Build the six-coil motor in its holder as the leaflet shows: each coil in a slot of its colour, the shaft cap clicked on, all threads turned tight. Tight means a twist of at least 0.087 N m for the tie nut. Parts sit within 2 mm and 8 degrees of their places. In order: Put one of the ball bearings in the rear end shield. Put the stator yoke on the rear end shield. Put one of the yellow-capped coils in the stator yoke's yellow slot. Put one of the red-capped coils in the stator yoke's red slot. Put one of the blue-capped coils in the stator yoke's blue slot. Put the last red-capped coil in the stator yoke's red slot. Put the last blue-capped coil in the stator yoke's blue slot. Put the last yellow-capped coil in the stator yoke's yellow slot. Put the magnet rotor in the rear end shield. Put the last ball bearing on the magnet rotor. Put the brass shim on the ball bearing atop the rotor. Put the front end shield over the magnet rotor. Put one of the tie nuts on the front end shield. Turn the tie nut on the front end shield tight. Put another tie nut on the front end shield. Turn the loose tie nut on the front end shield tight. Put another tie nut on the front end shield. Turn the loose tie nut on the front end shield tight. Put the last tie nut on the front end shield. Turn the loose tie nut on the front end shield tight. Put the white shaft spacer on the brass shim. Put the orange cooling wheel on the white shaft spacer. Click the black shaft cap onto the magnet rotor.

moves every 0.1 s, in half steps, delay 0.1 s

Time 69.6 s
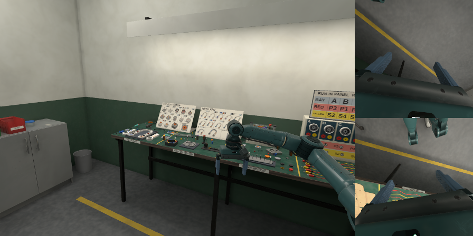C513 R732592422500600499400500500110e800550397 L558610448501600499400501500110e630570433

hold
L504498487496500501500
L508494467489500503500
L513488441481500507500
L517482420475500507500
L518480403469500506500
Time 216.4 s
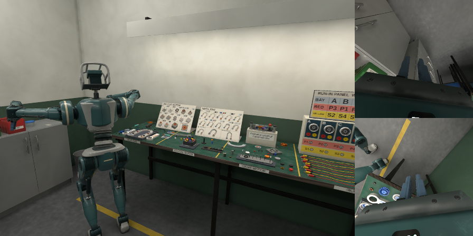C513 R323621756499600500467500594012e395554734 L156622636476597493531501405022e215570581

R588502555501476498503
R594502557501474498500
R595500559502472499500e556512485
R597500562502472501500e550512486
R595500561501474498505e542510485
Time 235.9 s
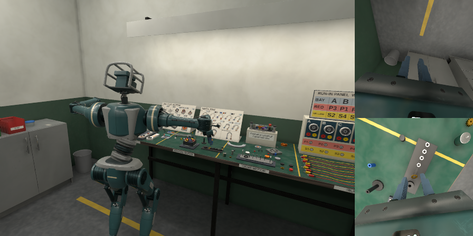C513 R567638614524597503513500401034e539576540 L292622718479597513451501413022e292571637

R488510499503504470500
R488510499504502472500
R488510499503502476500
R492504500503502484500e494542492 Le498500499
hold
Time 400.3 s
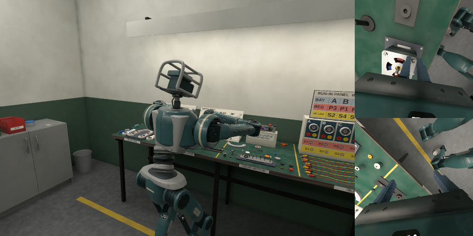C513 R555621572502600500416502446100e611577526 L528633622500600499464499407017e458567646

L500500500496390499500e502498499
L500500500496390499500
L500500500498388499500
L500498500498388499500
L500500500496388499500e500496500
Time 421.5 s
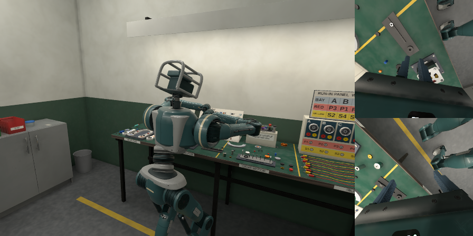C513 R555621572502600500416502446100e612576526 L555620617500600500405500470023e484558640

L524504497499460498500
L524504495500462500500
L524504495500462500500
L524506495498462499500e522492488
L524506495498460499500e522494488
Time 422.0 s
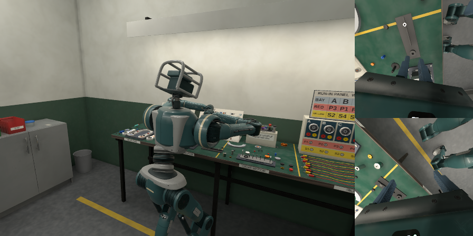C513 R555621572502600500416502446100e612576526 L561621615500600500421500439023e490558638

L524504497501460498500
L522506496501462498500
L520512497500464500500
L518520497498468499500
L513542498498482499500
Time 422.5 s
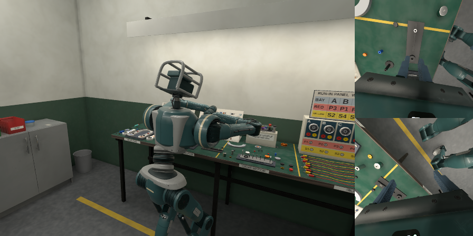C513 R555621572502600500416502446100e612576526 L567623614500600500447500415023e496558635

L509560498500494500500
L504560499
L502546501
L500526500
hold
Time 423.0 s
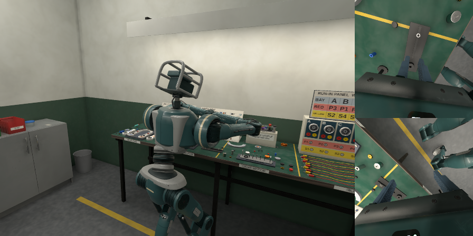C513 R555621572502600500416502446100e612576526 L569636614500600500455500411023e499564634

hold
hold
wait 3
L500482500
L502460499
L512438493
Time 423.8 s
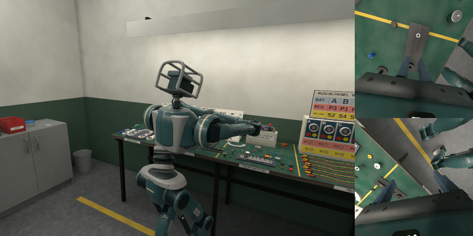C513 R555621572502600500416502446100e612576526 L569634614500600500455500411023e499564634

L525432485
L552456473
L569498464
L554538472
L524562488
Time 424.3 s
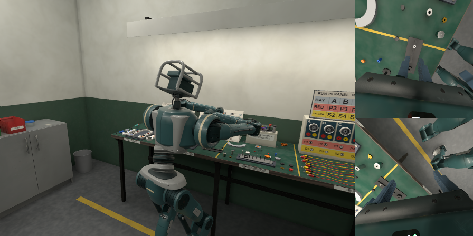C513 R555621572502600500416502446100e612576526 L581625608500600500454500411023e507560628

L504560501
L499546502
L500524500
hold
hold
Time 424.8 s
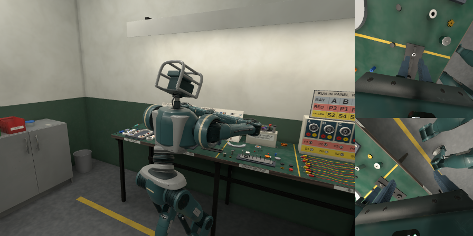C513 R555621572502600500416502446100e612576526 L582637608500600500455500411023e511567626

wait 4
L502514501
L502528501
L500542500
L500544500
L500536500
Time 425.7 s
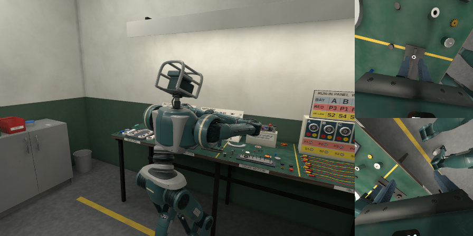C513 R555621572502600500416502446100e612576526 L582641608500600500455500411023e511570625

L500524500
L499512502
hold
hold
L500500500500502500477
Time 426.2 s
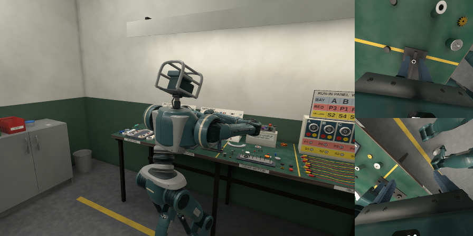C513 R555621572502600500416502446100e612576526 L582648608500600500454500411023e512573625

hold
hold
hold
hold
hold
L500484500
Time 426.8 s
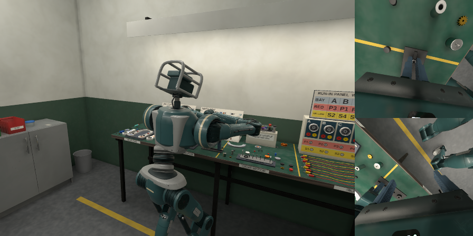C513 R555621572502600500416502446100e612576526 L582648608500600500454500411010e512573625

L500466500
L500442500
L498428499e493452502
L498422499e491450502
L498422499
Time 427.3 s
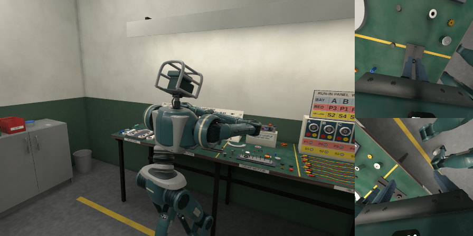C513 R555621572502600500416502446100e612576526 L582637608500600500454500411010e511567626

L500438500
L500456500
L500476500
hold
hold
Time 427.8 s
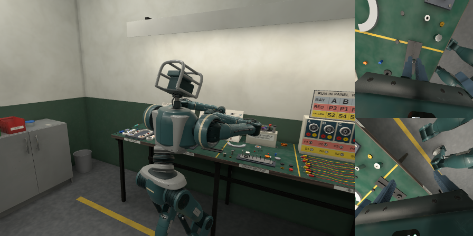C513 R555621572502600500416502446100e612576526 L582622608500600500454500411010e510559625

hold
hold
L480500513500484500500
L461500526500470500500
L451500533499462498500
L449500533498462499500
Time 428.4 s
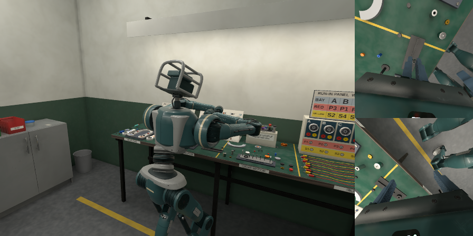C513 R555621572502600500416502446100e612576526 L577622611500600500467500406010e506558628

L447500532498462499500
L447500532500462500500
L448500535500460500500
L448500535498460501500
L449500533498462501500
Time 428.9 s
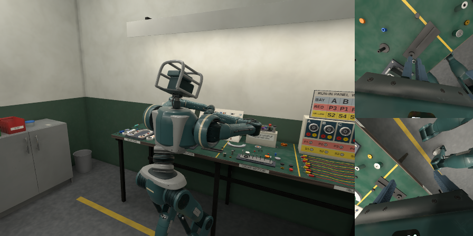C513 R555621572502600500416502446100e612576526 L563622620501600500502500400010e492556637

L449500533500462500500
L449498533500462500500
L448498535500462500500
L448500535498462501500e447492511
L447500532498462499500
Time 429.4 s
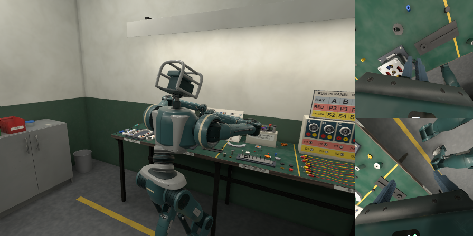C513 R555621572502600500416502446100e612576526 L549622629501600500537500407010e477556642

L449500533500462500500
L448500535500460500500
L448500535500460500500
L449500533500462500500
L449500533499462502500
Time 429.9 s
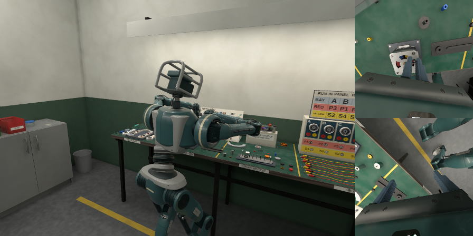C513 R555621572502600500416502446100e612576526 L535622637501600500567500426010e462555644

L448500535498462499500
L448500535498462499500
L452504530500464500500
L469518520499476502500
L486528511e492506500
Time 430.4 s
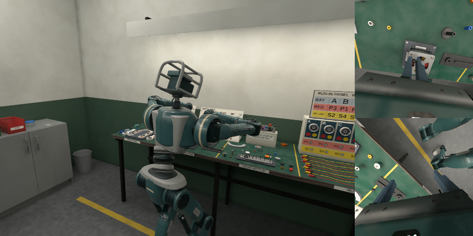C513 R555621572502600500416502446100e612576526 L523622645501600500587499450010e448557644

L497522503500498500500e500502500
L500508500
hold
hold
hold
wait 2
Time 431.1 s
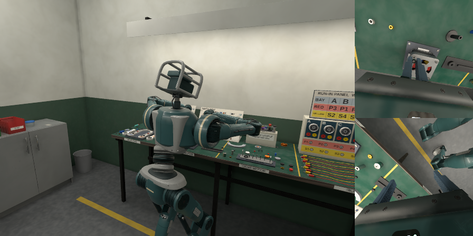C513 R555621572502600500416502446100e612576526 L521627646500600500589500454010e447558644

L500508500
L501516498
L501520498
L502518499
L500512500
L500504500
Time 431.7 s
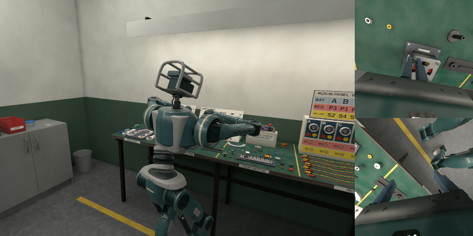C513 R555621572502600500416502446100e612576526 L521630646500600500589500454010e448559644

hold
hold
L500504500
L500510500
L500512500
L500510500
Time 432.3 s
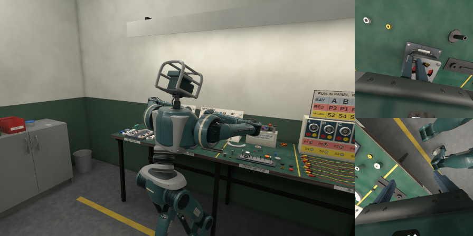C513 R555621572502600500416502446100e612576526 L521631646500600500589500454010e448560644

L500506500
hold
hold
L500504500502544501500
L500504500501588502500
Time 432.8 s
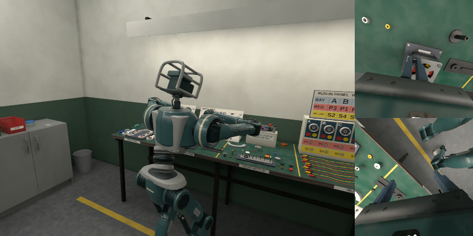C513 R555621572502600500416502446100e612576526 L521633646500600500589500454010e448560644

L500504500503608503500e502502501
L500502500503610503500
L500502500503610503500
L500502500501610502500
L500502500501608502500e500500500
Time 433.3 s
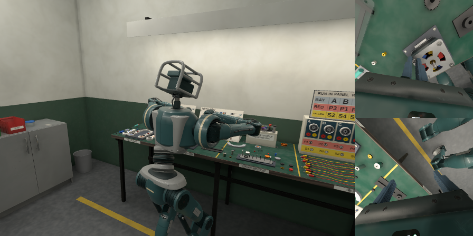C513 R555621572502600500416502446100e612576526 L521633646500600500510500400010e448561645

L500502500502610501500
L500502500504608501500
L500502500503608503500
L500502500503608503500e500496500
L500502500501608502500
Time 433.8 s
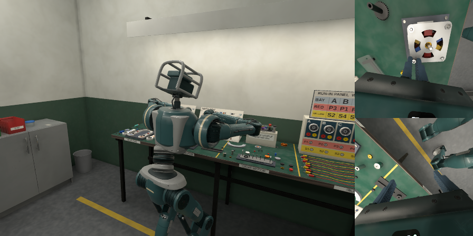C513 R555621572502600500416502446100e612576526 L521633646500600500429500430010e448562645

L500502500501610502500
L500502500501610502500
L499502502503608503500
L499502502503608503500e500500500
L499502502503608503500
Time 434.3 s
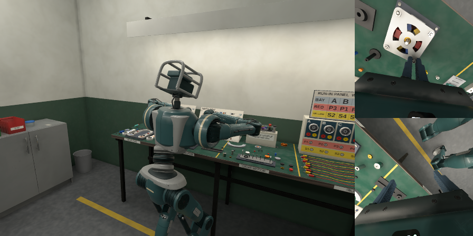C513 R555621572502600500416502446100e612576526 L521633646500600500405500531010e448563645

L500502500501608502500
L500502500501608502500
L500500500503600503500e500496500
L499496502504564501500
L500492500502526501500
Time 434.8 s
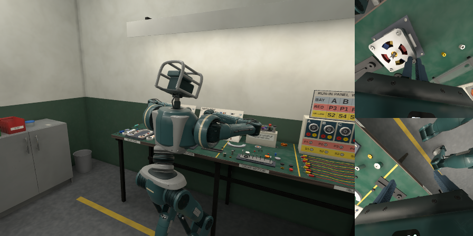C513 R555621572502600500416502446100e612576526 L521633646500600500462500593010e448563645

hold
hold
L502492501500500500510
L502492501500500500507
hold
